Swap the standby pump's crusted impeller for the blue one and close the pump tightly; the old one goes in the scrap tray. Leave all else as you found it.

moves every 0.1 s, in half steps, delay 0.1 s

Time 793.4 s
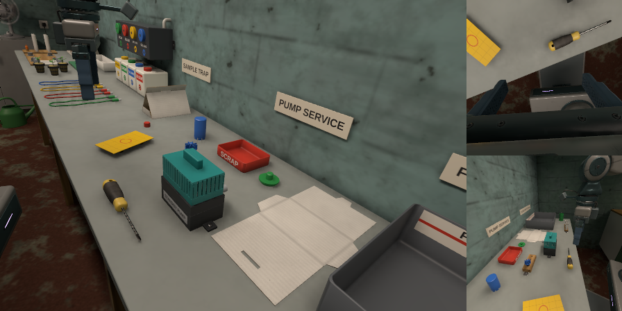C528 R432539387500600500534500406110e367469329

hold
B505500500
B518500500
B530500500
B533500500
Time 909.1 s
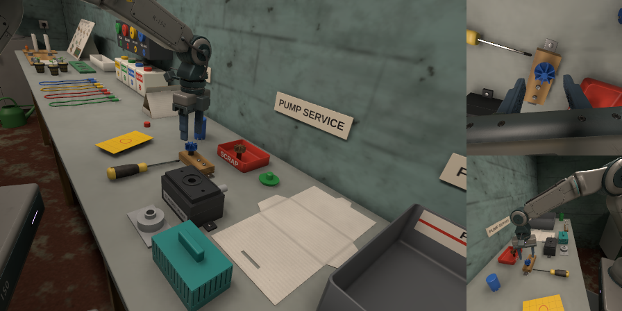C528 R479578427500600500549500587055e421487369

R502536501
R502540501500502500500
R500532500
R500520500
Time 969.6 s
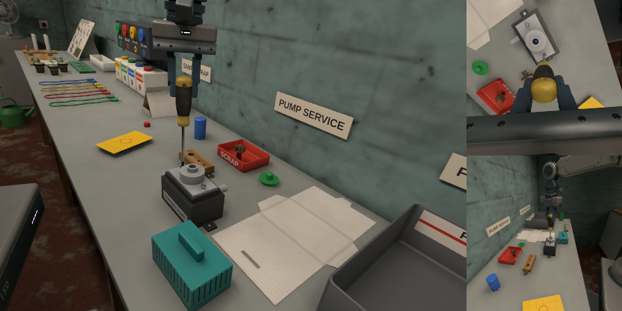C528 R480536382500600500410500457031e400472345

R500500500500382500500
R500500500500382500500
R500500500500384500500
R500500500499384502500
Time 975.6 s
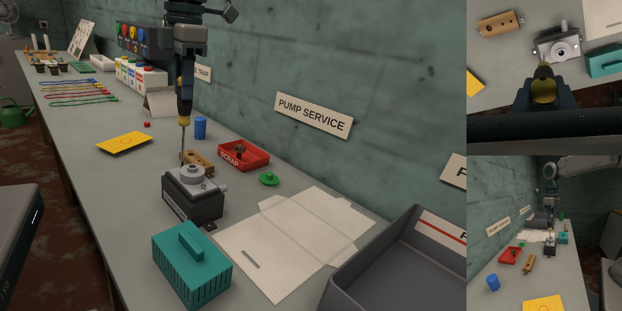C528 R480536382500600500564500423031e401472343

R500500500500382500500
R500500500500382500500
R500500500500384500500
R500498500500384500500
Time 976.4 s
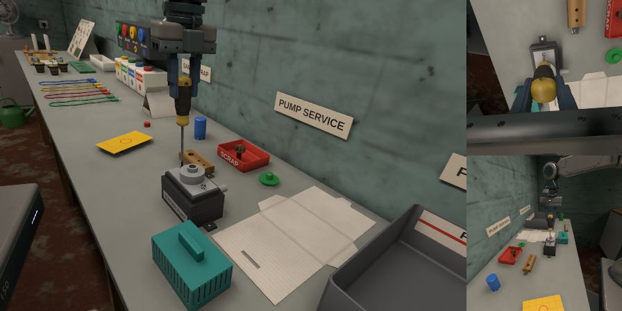C528 R480536382500600500576500565031e402472342

R498506499500542500500
R501504498500586500500
R502504501500608500500
R500504500500612500500
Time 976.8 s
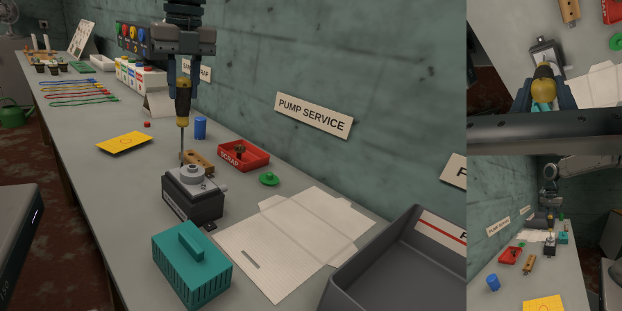C528 R480537382500600500598500521031e401472342

R500504500500612500500
R503504499500612500500
R502504501500612500500
R502504501500614500500
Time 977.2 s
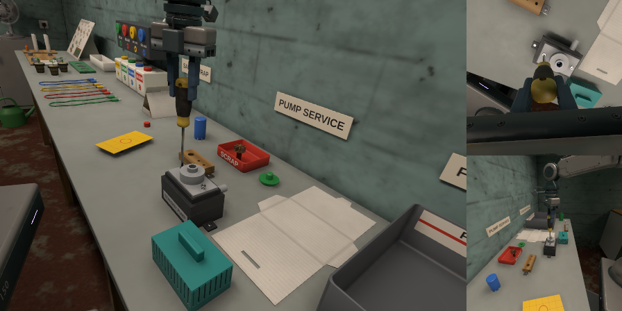C528 R480537382500600500583500444031e401472343

R500504500500614500500
R500504500500614500500
R500504500500612500500
R502504501500612500500
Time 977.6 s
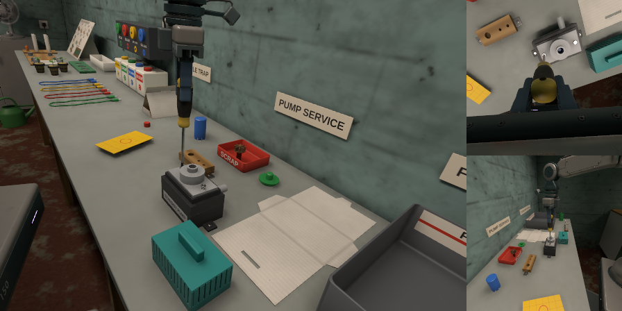C528 R480537382500600500516500401031e401472344

R502504501500614500500
R502504501500614500500
R500504500500612500500
R500504500500612500500
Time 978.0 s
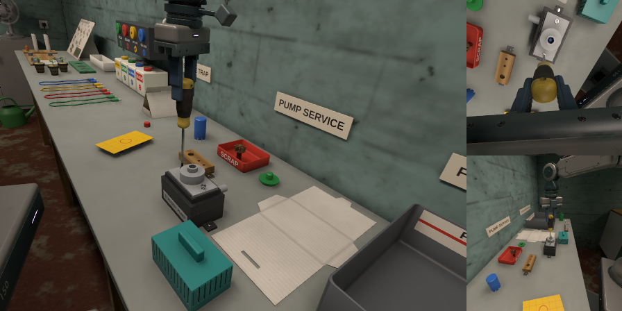C528 R480537382500600500439500421031e401472344

R500504500500614500500
R501504498500614500500
R503504499500612500500
R502504501500612500500
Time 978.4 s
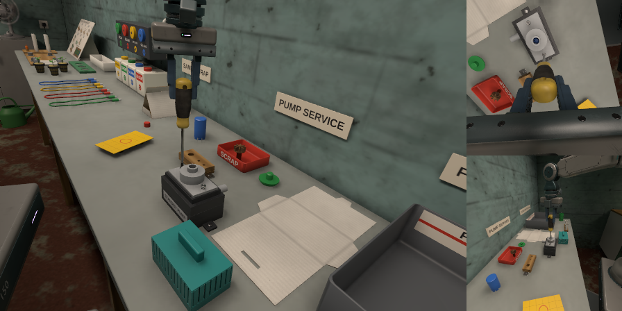C528 R480537381500600501401500489031e400472345

R502504501498614499500
R500504500498606499500
R500504500500568500500
hold
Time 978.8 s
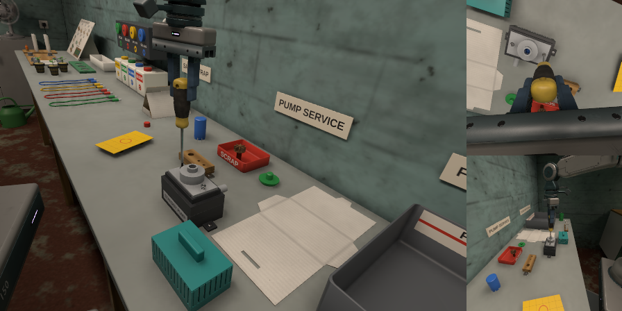C528 R480537382500600501416500555031e400472346

R502504501500506500500
hold
hold
R500498500
R500494500500494500500
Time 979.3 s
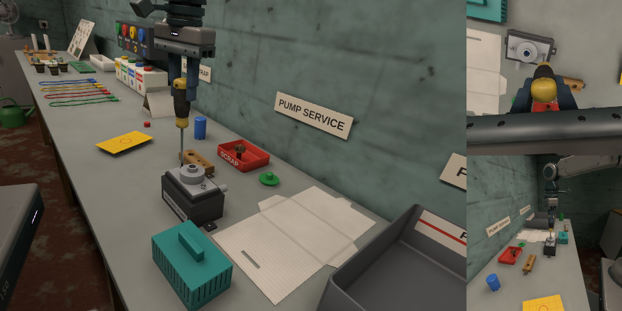C528 R480537382500600501418499557031e400472346

R500494500500458500500
R500496500500418500500
R500500500500398500500
R501500498500394500500
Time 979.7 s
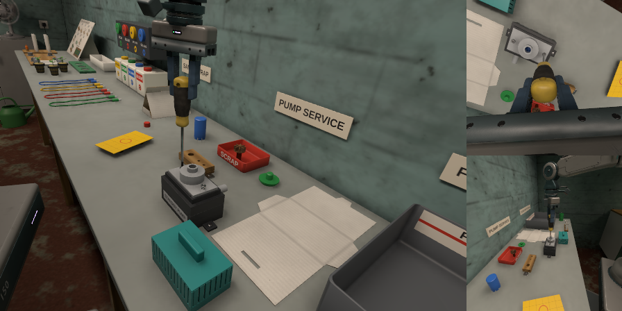C528 R480536382500600500402500520031e400472345

R500500500500392500500
R500498500500392500500
R500500500500394500500
R500500500500394500500
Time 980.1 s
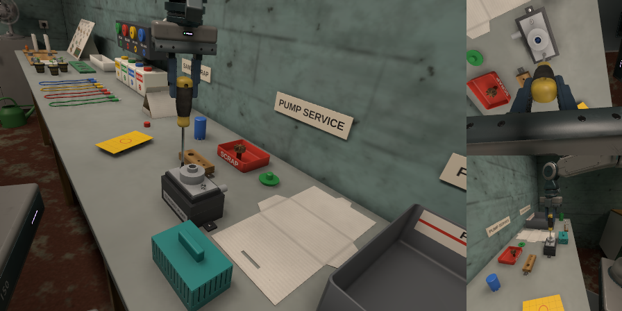C528 R480536382500600500417500445031e401472345

R500500500500394500500
R500498500500394500500
R499498497500392500500
R500500500500392500500
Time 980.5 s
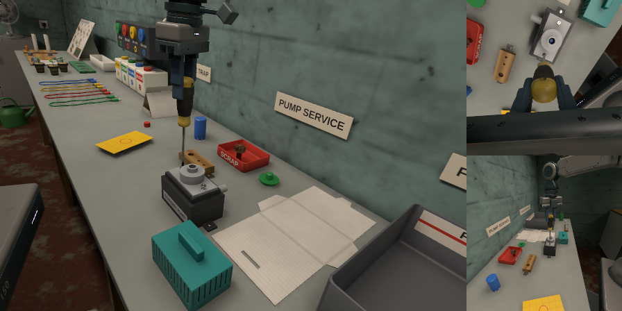C528 R480536382500600500480500402031e401472344

R500500500500394500500
R500500500500394500500
R500498500500394500500
R500500500500400500500
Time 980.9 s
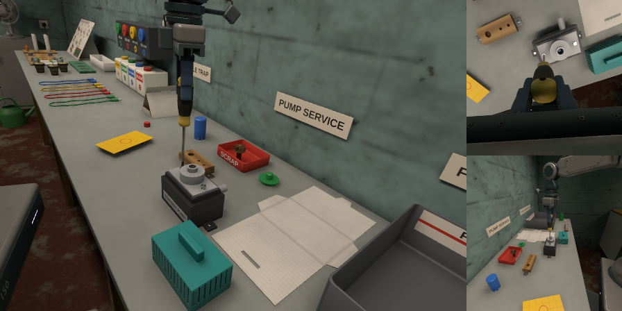C528 R480536382500600500555500417031e401472343

R500508500500436500500
R500514500500482500500
R500512500500538500500
R500510500500582500500
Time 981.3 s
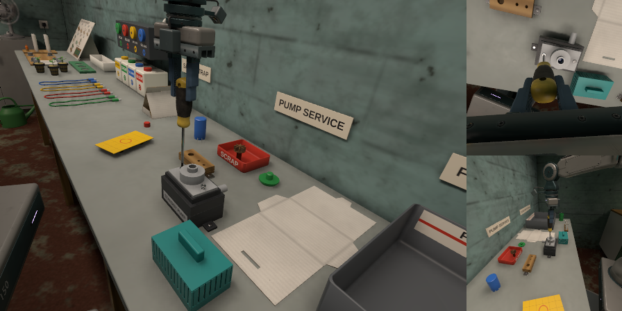C528 R480537382500600500580500439031e401472343

R502510501500602500500
R502510501500606500500
R503510499500608500500
R503510499500608500500
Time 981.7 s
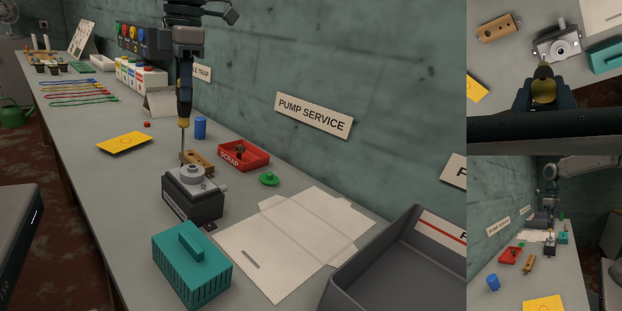C528 R480537382500600500521500402031e401472344

R503510499500610500500
R502510501500610500500
R502510501500612500500
R502510501500606500500
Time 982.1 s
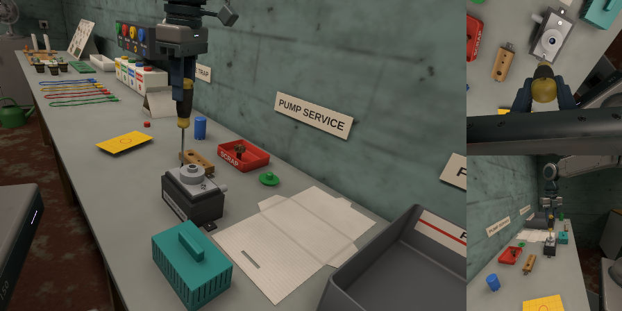C528 R480537382500600500448500414031e401472344

R501510498500570500500
R501510498500532500500
hold
R502510501
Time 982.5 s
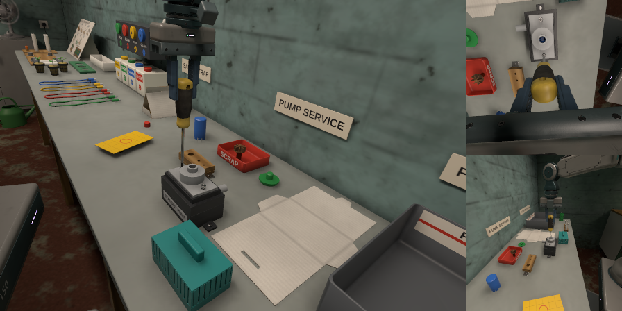C528 R480537381500600499421500438031e400472345

R502508501
R502498501502500501500
R502484501502484501500
R503464499502452501500
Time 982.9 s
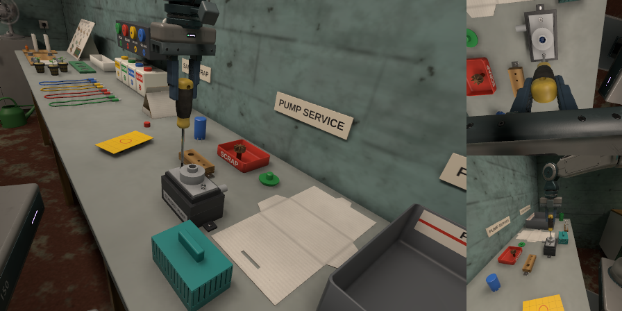C528 R480536382500600500424499435031e401472345

R505454496500422500500
R513460486500404500500
R520472477500396500500e508502502
R525484468500394500500
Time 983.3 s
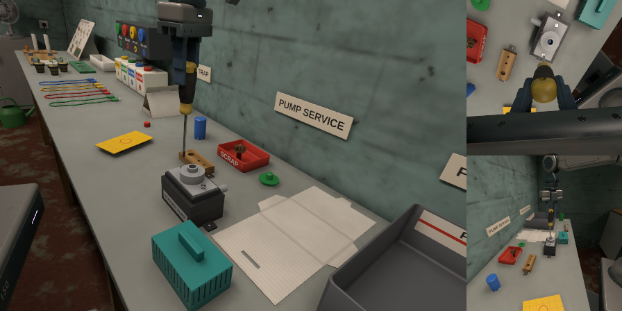C528 R483528379500600500480500402031e402473344

R526492467500394500500
R527496465501392498500
R526498467501392498500
R525500466499392497500
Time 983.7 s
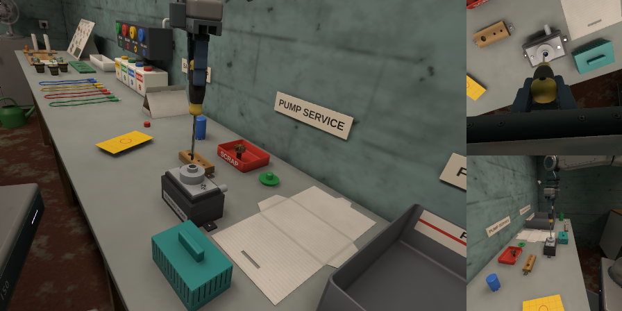C528 R488526372500600500555500416031e405473343

R525504466499392497500
R524510467500394500500
R521516473500394500500
R513528482500398500500
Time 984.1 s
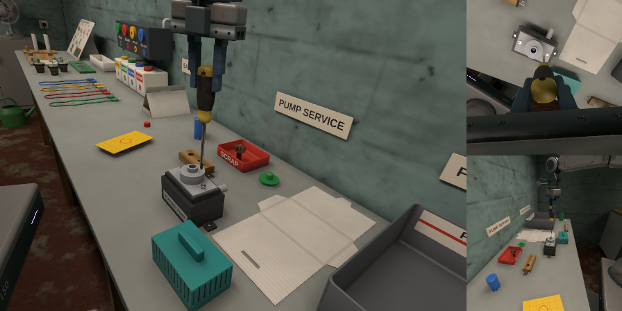C528 R493529365501600501598500480031e408474341

R505536491500408500500
R502538497500438500500
R500532500500470500500
R498518499500490500500
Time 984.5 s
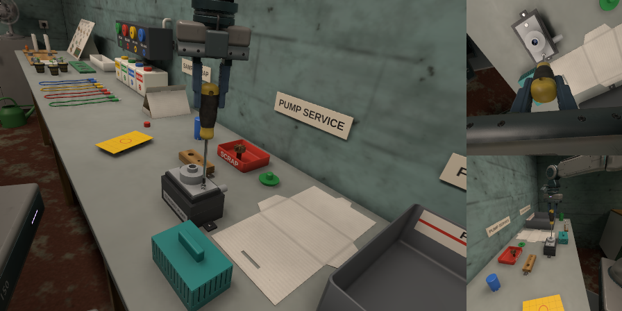C528 R494536364500600501596500526031e409474340

hold
hold
R500506500500550500500
R500504500500600500500
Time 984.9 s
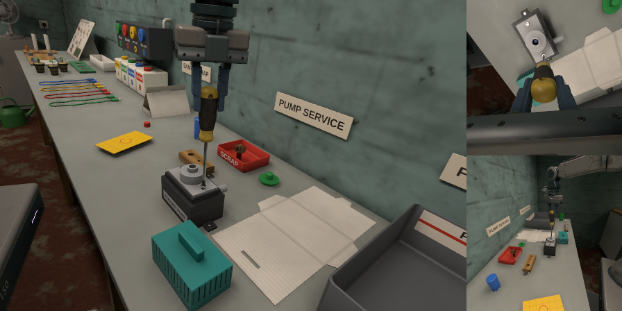C528 R494536364501600501599499515031e409474340

R502504501500620500500
R502504501499622502500
R500504500500624500500
R500504500500624500500
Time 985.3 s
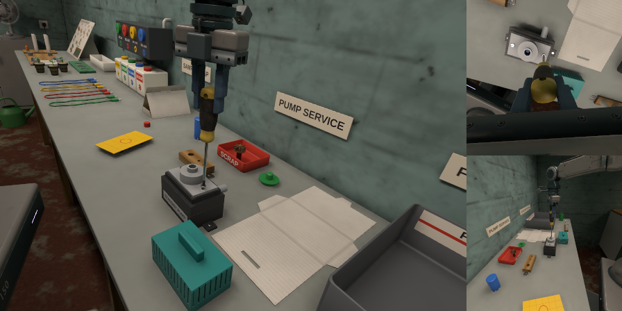C528 R494536364501600500575499434031e408474342

R500504500500624500500
R502504501500624500500
R500504500500624500500
R502504501500624500500
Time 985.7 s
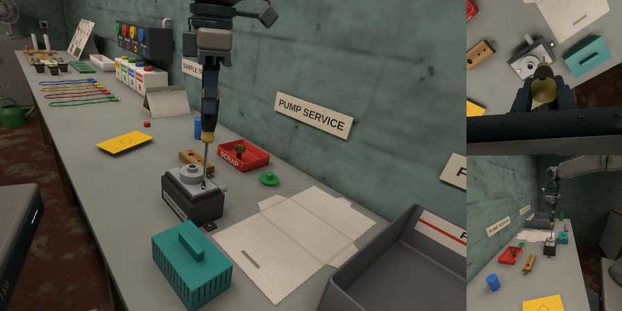C528 R494536364501600499496499400031e408474344

R502504501500624500500
R502504501500624500500
R500504500498624499500
R500504500498624499500
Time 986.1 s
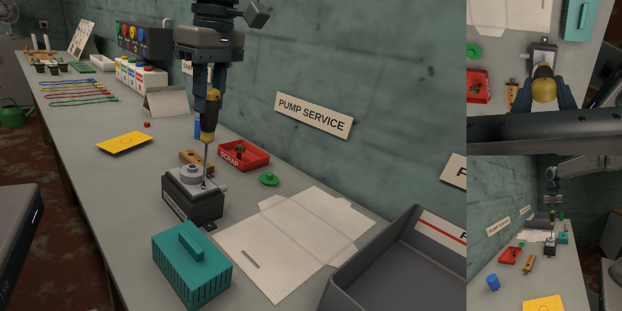C528 R494536364500600499419499441031e408475346

R501504498500624500500
R501504498500624500500
R500504500498624499500
R500504500498622499500
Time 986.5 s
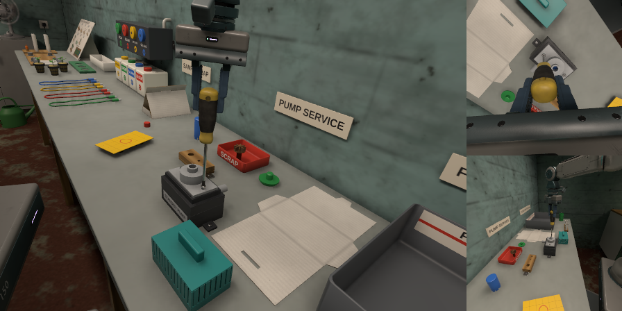C528 R494536364499600500403499525031e408475347

R500504500498624499500
R502504501500616500500
R502504501498574499500
R500504500498530499500
